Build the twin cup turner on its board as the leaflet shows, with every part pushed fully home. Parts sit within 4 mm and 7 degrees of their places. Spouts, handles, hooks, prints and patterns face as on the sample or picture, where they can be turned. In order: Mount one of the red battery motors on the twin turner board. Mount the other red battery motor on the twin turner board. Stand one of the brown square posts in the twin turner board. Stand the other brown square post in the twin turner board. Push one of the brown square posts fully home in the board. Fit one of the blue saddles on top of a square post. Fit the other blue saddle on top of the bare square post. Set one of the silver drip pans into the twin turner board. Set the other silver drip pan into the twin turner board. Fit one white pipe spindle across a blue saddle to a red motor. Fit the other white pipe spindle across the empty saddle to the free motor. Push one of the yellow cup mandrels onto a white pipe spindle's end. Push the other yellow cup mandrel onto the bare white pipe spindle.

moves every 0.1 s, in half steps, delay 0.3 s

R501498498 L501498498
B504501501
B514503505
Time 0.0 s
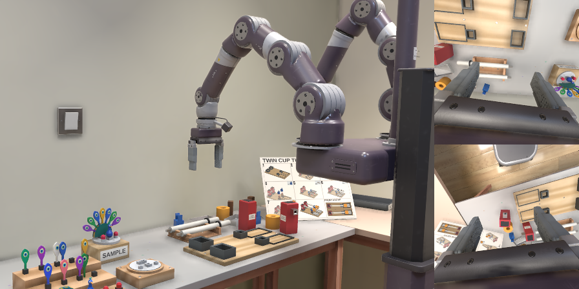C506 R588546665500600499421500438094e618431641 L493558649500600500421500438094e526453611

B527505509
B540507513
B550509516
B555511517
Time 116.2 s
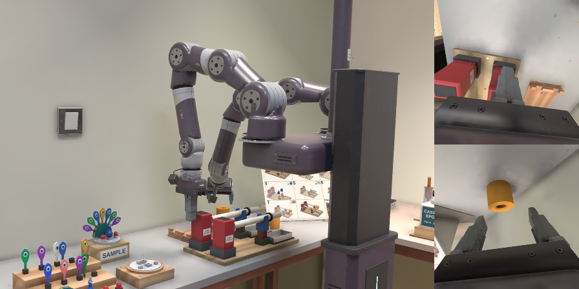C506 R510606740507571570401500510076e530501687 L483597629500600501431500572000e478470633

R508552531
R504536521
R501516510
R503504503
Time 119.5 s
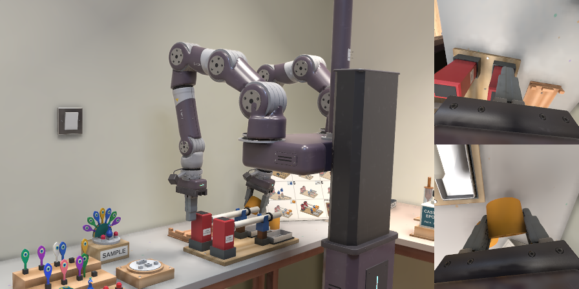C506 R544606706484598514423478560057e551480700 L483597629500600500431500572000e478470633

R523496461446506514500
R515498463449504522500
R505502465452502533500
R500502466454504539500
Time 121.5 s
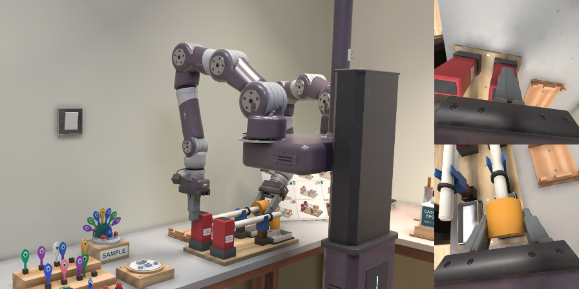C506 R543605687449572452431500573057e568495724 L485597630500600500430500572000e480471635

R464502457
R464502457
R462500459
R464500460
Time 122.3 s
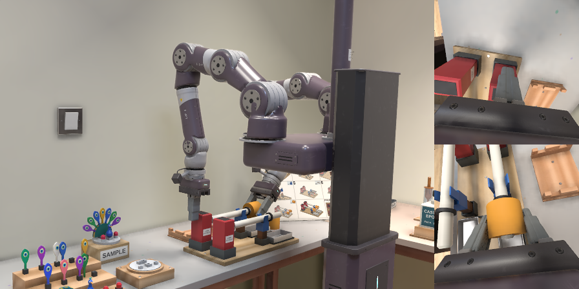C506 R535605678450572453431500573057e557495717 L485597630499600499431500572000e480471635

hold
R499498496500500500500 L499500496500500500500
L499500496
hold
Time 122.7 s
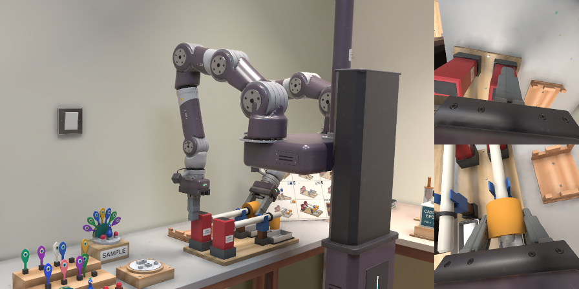C506 R534604678450572453432500573057e555495715 L485597630498600499431500572000e480471635

hold
hold
R501500499
R503498500500500500512
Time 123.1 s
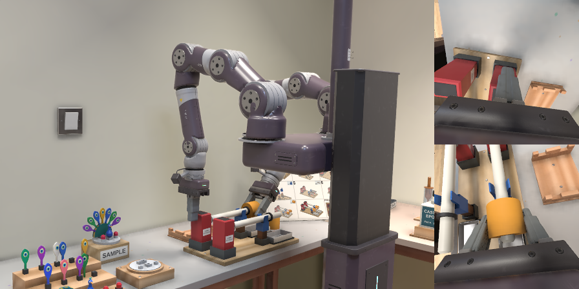C506 R534604678450572452431500573057e555495716 L484597630498600499431500572000e480471635

R504498501
hold
hold
L500498497
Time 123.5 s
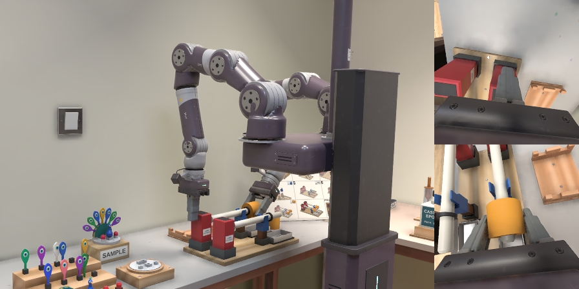C506 R534604678450572452431500573069e555495716 L484597630499600499431500572000e480471635

L494498494
R503496500 L492496489499500496500
R510478507 L497478486487500479500
R521456516504500501500 L507454482478498466500
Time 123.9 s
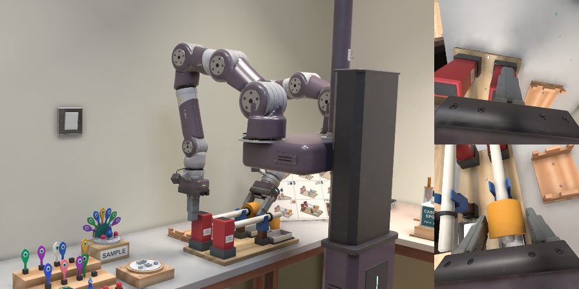C506 R534604678450572452431500573069e556495716 L484597629499600499431500572000e480471635

R538440533524500499500 L523436469483500474500
R552440542541502496500 L539436457496500493500
R542458529533500496500 L533456465
R518484507
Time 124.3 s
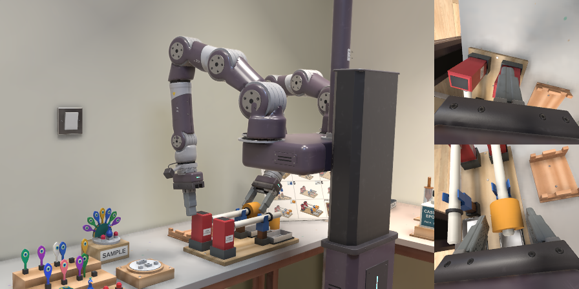C506 R538597682450575457432495573069e561485718 L485589625515598489432519571000e479463630

R501498501503500497508 L503498497
R506506509511502494500 L509502492503500503500
R522512514523504489500 L521502482507500507500
R534512517530506485500 L534502472511500511500
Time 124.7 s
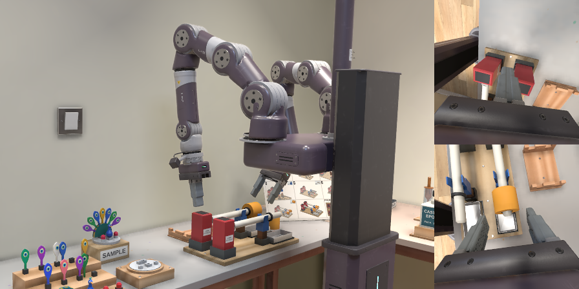C506 R544591685451581469432486572069e565477717 L489584621515598489432518571000e481458627

R535512519531506483500 L538502471511500511500
R534516526533506479500 L534508469510500513500
R535526553540510469500 L531532472508500511500
R533532577546514455500 L530554473507500510500
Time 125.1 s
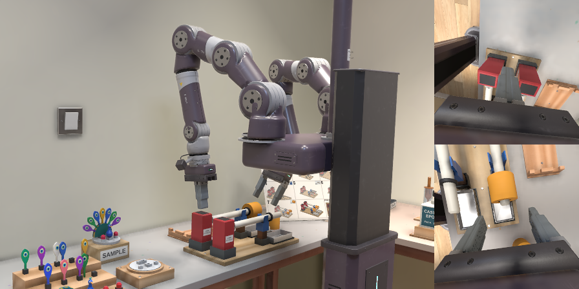C506 R549594689458589484432481571077e564476714 L494585617509599495431510572000e481459626

R525532588539512448500 L517552483504500507500
R515530586532510447500 L509542492
R511530565516508451500 L506526497
R512530541500506455500 Le514502486
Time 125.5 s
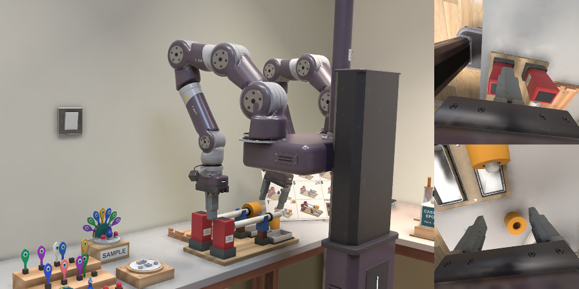C506 R556600701482598513432478570077e558476707 L500593612501600500431501572000e477470627

R507522518495502469500 Le516490485
R503512506 Le513490487
R501502499500500497500 Le510492490
Le509494492
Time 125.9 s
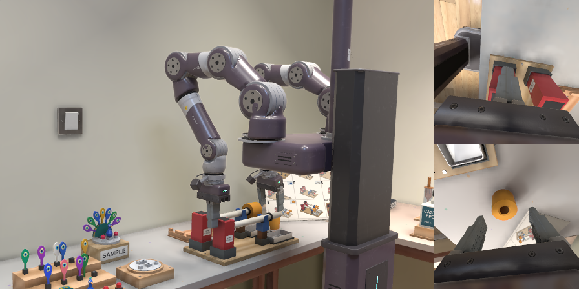C506 R558606714516597519431497572077e547480704 L500597611500600501431500572000e476478628

Le509494492
Le509494492
hold
R506512500
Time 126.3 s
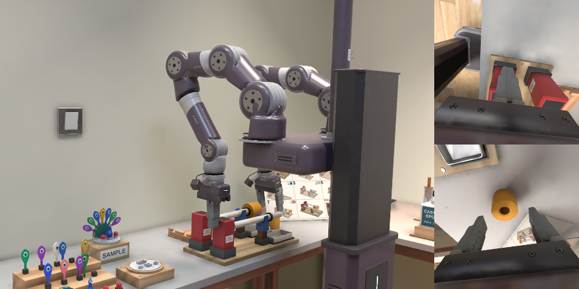C506 R558607714519596519430500572077e545482704 L501597611501600501431500572000e476477628

R511532500499500501500
R514548503
R511556506
R508552506
R507542504
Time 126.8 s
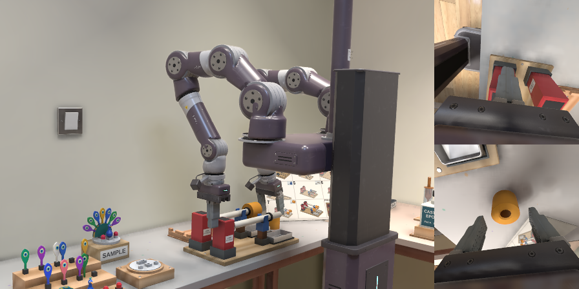C506 R560612714519597518430500572077e545485705 L501597611501600501431500572000e476477628

R506524503
hold
hold
R500498500500500500460
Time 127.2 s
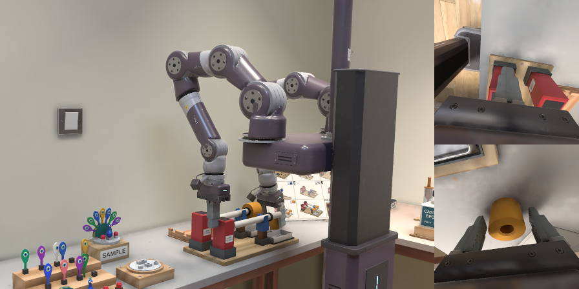C506 R561622715519597518430500572077e546497708 L501597611501600501431500572000e476477628

R501498499500500500460
R501498499500500500460
R501498499500500500490
R501498499500500500490
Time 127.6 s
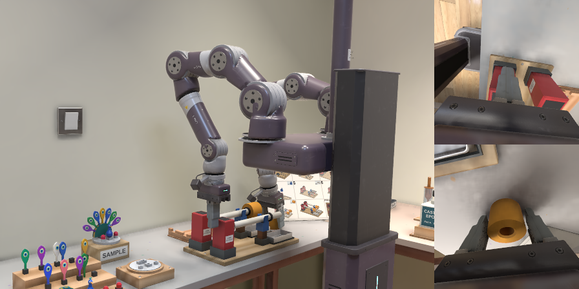C506 R561623716519597518430500572055e546498708 L501597611501600501431500572000e476477628

R501498499500500500490
hold
hold
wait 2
R500476500508500509500
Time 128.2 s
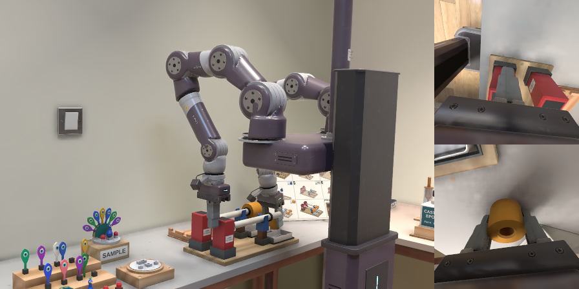C506 R561622716519597518430500572054e546498708 L501597611501600501431500572000e476477628

R497454500514500517500
R499442484504498530500
R502444465490496541500
R505458445477492548500
R506474435467490549500
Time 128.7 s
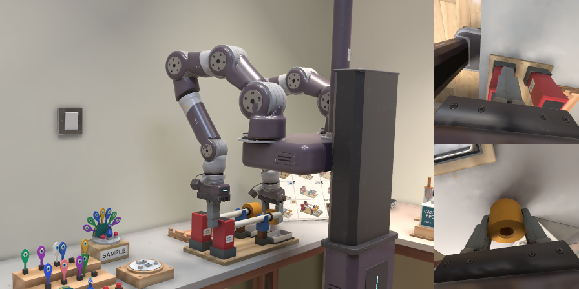C506 R561615715507597523431488571054e550490707 L500597611501600501431500572000e476477628

R506482429460488548500
R508484428456486546500
R511482428453486543500
R514482425449488542500
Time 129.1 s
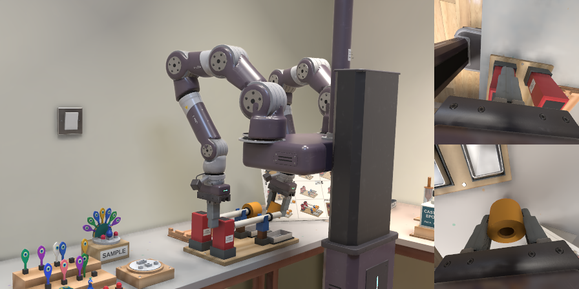C506 R561608702473596503432479570054e569486716 L501597611501600501431500572000e476477628

R514482425443488542500
R511482425439488543500
R512484427436488543500
R509486429436490540500
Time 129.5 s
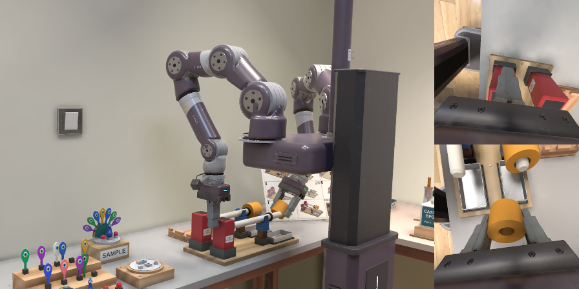C506 R562604687445577467432483572054e591494728 L501597611501600501431500572000e476477628

R506496441445492532500
R499504456456496521500
R497506475474498511500
hold
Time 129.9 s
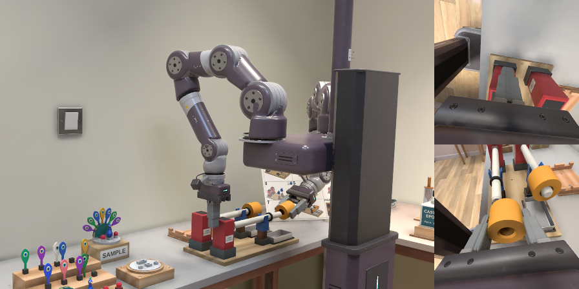C506 R563601675432541439431494572054e602509731 L501597612500600501431500572000e476477628

R500500497
hold
hold
hold
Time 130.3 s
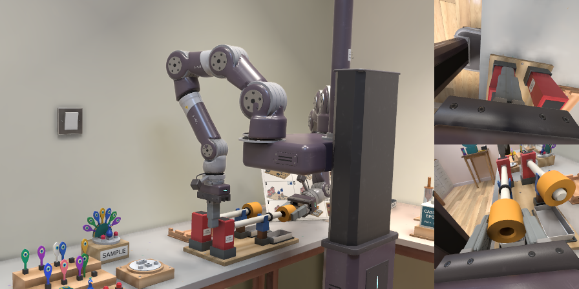C506 R563602671430526433431500572054e604522729 L501597611500600501431500572000e476477628

R499500499
R497500497
hold
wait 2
R494494494500502500500 L504498501
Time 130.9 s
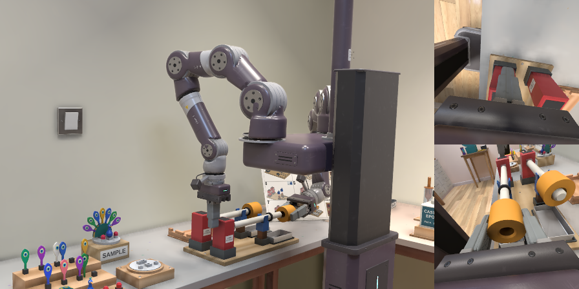C506 R562602671430526433431500572054e603522729 L501597611500600500431500572000e477477628

R489492489499504501500 L508498506
R486494486 L511498509
R486498483 L511498509
R482498481
R479498479
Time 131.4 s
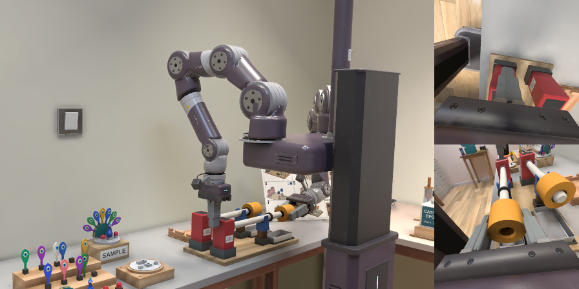C506 R560601669429525434432500573054e602522729 L502597613500600500431500572000e479477631

R472498469
R465498459
R459496453
R459496453
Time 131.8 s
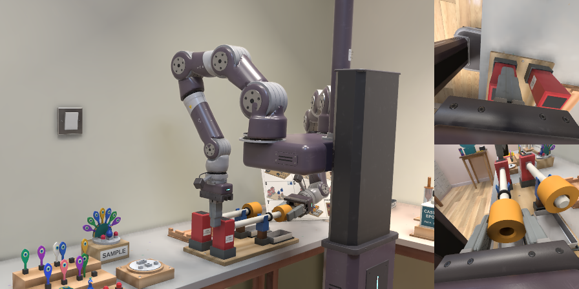C506 R558601668429526434432499573054e599522729 L502597613499600500430500572000e480477632

R461496454
R462498456
R468498459
R472498463
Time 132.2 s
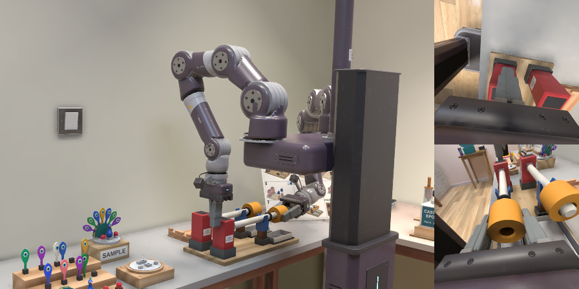C506 R554601664429526434432499573054e592523728 L502597613499600499430500572000e479477632

R476498467
R479498470
R482498473
hold
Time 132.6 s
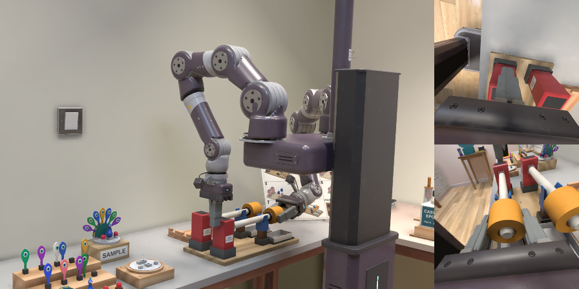C506 R550601660429526434432499573054e585524726 L502597613499600499430500572000e479477632

hold
R493498484
R503498494497500500512
R504498496
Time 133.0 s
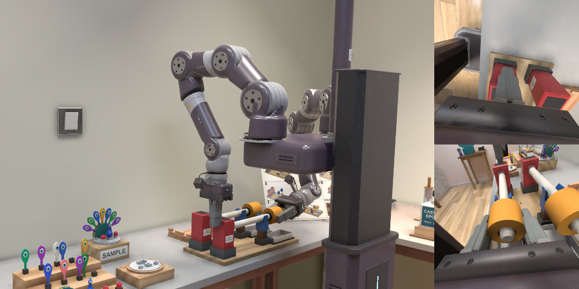C506 R549601660429526434432499573054e584524726 L502597613499600499430500572000e479477631

hold
R503498500
R506496503 L503498500500500500500
R515484513 L497498494
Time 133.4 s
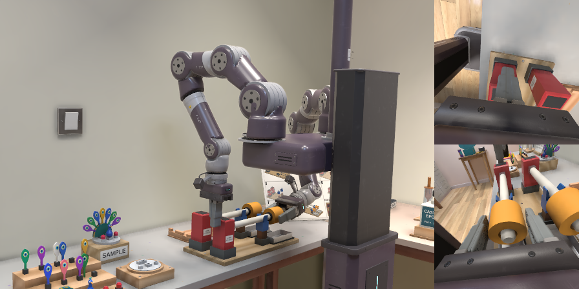C506 R550601659429526434432500573066e585525726 L502597613500600500431500572000e480477632

R528466526500500500528 L492496489500500500540
R541446539 L490482487500500500540
R546436541 L492462491500500500540
R541438533 L494442491500500500540e519426465
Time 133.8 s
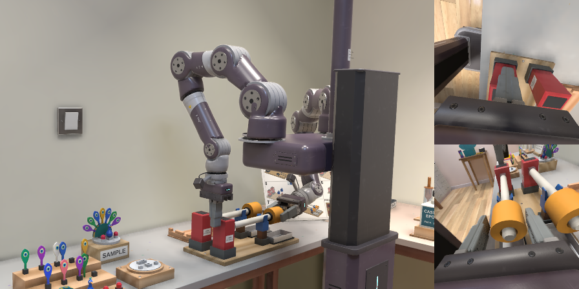C506 R552599661429525434432500573068e587523727 L502597613500600500431500572000e480477632

R528454520 L494434491500500500539e533412456
R514474509 L496442493e537424458
L496456496e533442468
L497476497e519470482
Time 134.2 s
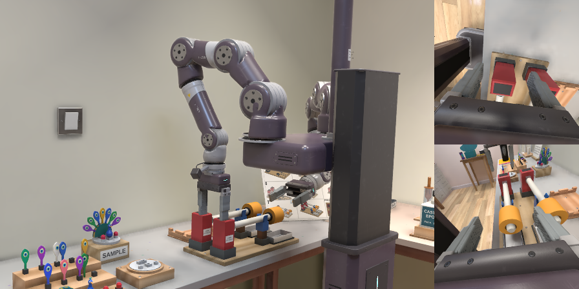C506 R561586669429525434432500574094e603507731 L500586611500600500431500572094e482463623

R500498500 Le506490494
R500498500
hold
hold
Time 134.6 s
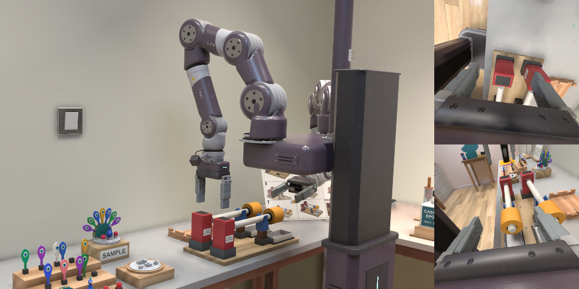C506 R561585670429525434432500573094e603506731 L500580610500600500431500572094e486455619

hold
L500500497
L499500496
hold
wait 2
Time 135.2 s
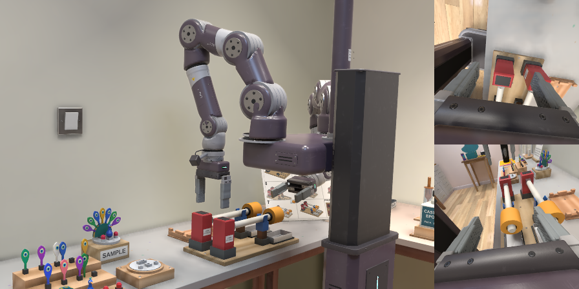C506 R561585670429525434432500573094e603506731 L500580610500600500431500572094e486455619

R493514490503498497478
R485530484506498494500
R479540481506498494500
R478540480506498494500
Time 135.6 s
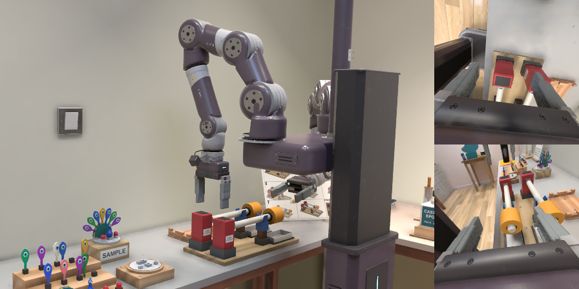C506 R561585670429525434432500573094e603506731 L499580610500600500431500572094e486455619

R478538477
R478532477
R482528479503500500500
R485522481
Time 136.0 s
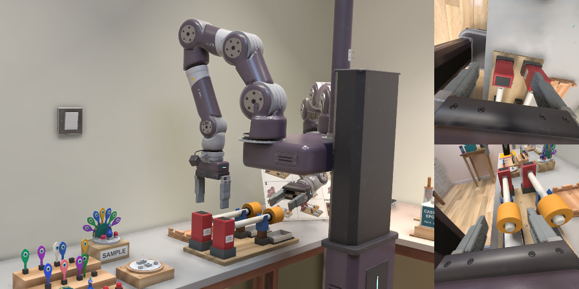C506 R557593667432530434430500572072e595512730 L499580610500600500431500572094e486455619

R492512489
R497504494
hold
hold
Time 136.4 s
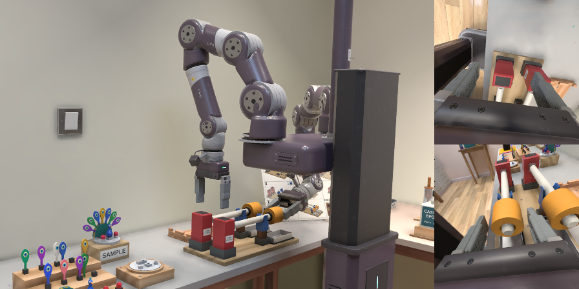C506 R552600662432531434430500571072e587519728 L499580610500600500431500572094e486455619

R503498497500500500481
R504498496
hold
R501498496500500500516
